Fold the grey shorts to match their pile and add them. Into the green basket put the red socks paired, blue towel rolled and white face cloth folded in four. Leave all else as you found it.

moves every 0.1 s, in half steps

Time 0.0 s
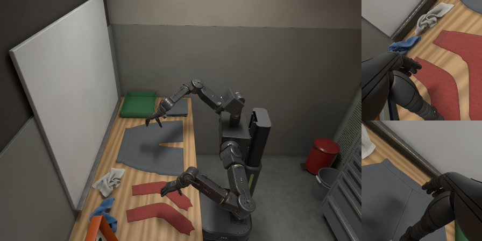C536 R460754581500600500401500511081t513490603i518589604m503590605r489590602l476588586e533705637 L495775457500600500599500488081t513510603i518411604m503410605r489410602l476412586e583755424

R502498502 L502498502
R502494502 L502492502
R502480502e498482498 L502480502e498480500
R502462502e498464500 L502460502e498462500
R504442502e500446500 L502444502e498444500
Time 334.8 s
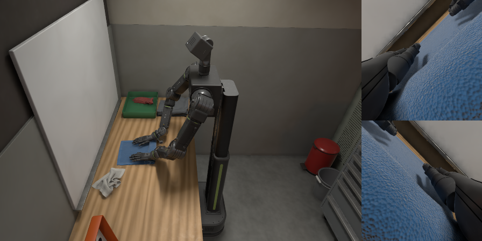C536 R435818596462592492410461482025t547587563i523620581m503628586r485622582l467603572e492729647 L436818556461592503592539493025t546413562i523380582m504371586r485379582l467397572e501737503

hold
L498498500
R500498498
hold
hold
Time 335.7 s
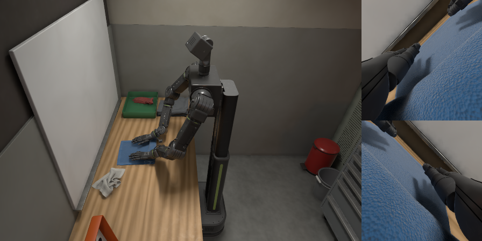C536 R435815596462592492410461482025t547587563i523620581m503628586r485622582l467603572e491727648 L437815556461592502592539493025t546413562i523379582m504371586r485379582l467397572e501736501

R550466504502498502500 L550466500e515498463
R572474505 L568476503e523502467
R588482503 L578482503500500502500e529504473
R598490504498500502500 L586492505500502504500e537508479
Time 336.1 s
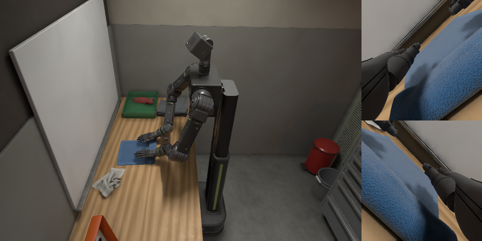C536 R447810597461592492410460481025t547587563i523620581m503628586r485622582l467603572e494725655 L448811557460592503591540494025t546413562i523379582m504371586r485379582l467397572e505736495

R600498506498500504500 L588498505e539510486
R600506506498500506500 L586504505502500506500e540512494
R594512506500500506500 L580512505502500506500e538514502
R574524503500500506500 L564524505
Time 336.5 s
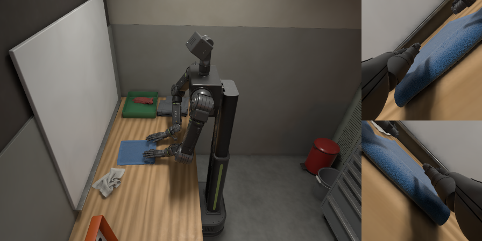C536 R463811598458590491412457481025t547587563i523620581m503628586r485622582l467603572e501728658 L462812558457590504590543494025t546413562i523379582m504371586r485379582l467397572e511738493

R550534502 L542534504500500504500
R528540501 L522538501
R514540501 L510540498
R506528500 L504528500
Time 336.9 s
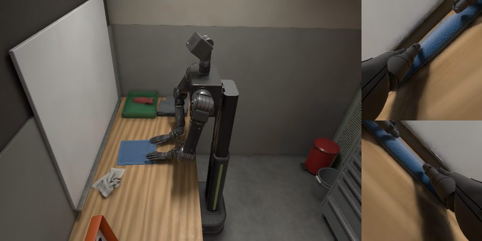C536 R467818598457590491412456481025t547587563i523620581m503628586r485622582l467603572e505731655 L465818558456590503589544494025t546413562i523379582m504371586r485379582l467397572e515740497

L504514500
hold
hold
hold
R494500498 L496500500
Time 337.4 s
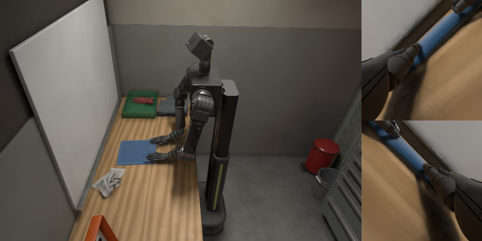C536 R468819598457590492412456481025t547587563i523620581m503629586r485622582l467603572e506732654 L466819558456590503589544494025t546413562i523379581m504371586r485379582l467397572e515741498

R488500498 L488500498
R478500497 L480498497
R472500499 L474498497
R468498499l500500499e480494493 L472498499
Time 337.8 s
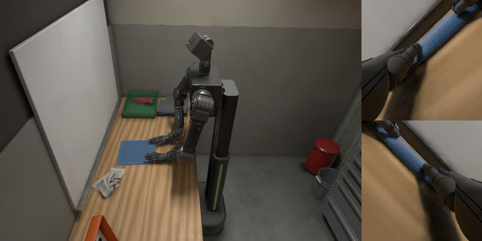C536 R464819598457590492412456481025t547587563i523620581m503629586r485622582l467603572e505732653 L463819558456590503589544494025t547413562i523379581m504371586r485379582l467397572e514741499

R466498497 L472498499
R466498497498500500500l499500500 L472498497
R466498497l500499501 L472498497500500498500
R468500497 L470498497
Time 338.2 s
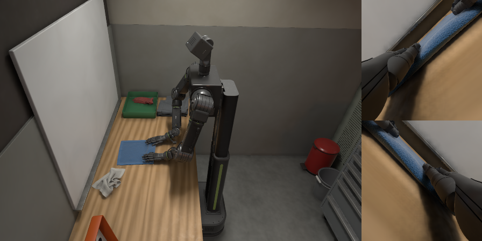C536 R459819597457590491412456482025t547587563i523620581m503629586r485622582l467602573e502731652 L458819558456590503590544493025t547413562i523379581m504371585r485378582l467397572e512740499

R468498499l500501499 L470498497
R468498499 L472498497
R472498497 L476500497
R478500497 L480498497
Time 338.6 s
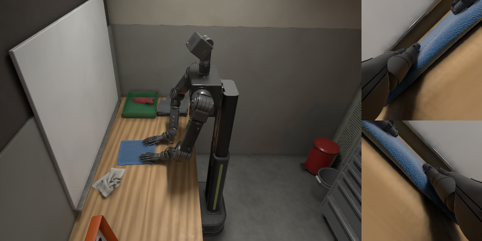C536 R453819597457590491412456482025t547587563i523620581m503629586r485622582l467603572e500731651 L453819557457590503590543493025t547413562i523379581m504371585r485378582l467397572e509740500

R484500497 L486498499
L492498500
R496498500
hold
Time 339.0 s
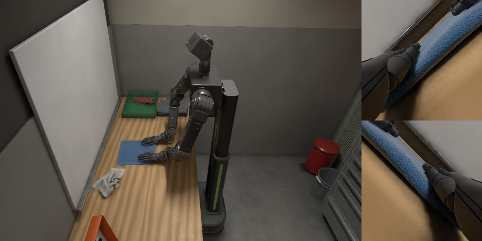C536 R451819597457590491412456482025t547587563i523620581m503629586r485622582l467603572e499731650 L451819557457590503590543493025t547413562i523379581m504371585r485378582l467397572e509739500

hold
hold
R502482500502500498500 L502484498500500498500e490494488
R502466500502500494500 L502468498498500496500
R504446500502502490500e482466541 L504450498498500492500
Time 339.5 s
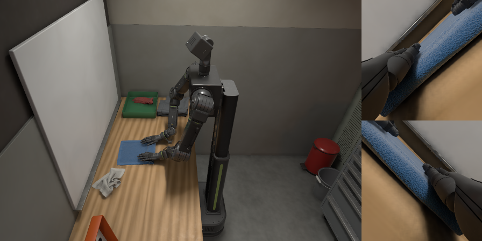C536 R451817597458590491412457482025t547587563i523620581m503629586r485622582l467603572e498730652 L451817557457590503590543494025t547413562i523379581m504371585r485378582l467397572e508738499

R506436502503502484500 L506440500499500486500
R508432502503500478500 L508434498499500480500
R510434502503500474500 L510432498501500476500
R512436504503500472500 L514436497501500472500
